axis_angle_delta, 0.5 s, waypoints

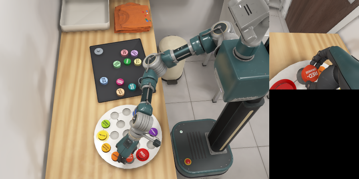R 528 216 56, 1 0 -100, 78 63 0, 37, tips 14 20 124, 24 72 125, 6 72 125, -10 43 56, -22 42 51. Base. Camera 532 599 1232, -5 -54 -84, -99 11 -1

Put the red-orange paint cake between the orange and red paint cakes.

position: -0.1 0.1 -2.1; gripper: 2.2; thumb: 0.1 1.5 -0.3; index: -0.1 -0.8 -0.2; middle: 0.0 -0.7 -0.2; ring: 0.0 0.0 0.0; little: 0.1 -0.1 0.0
base: 0.0 0.0 0.0
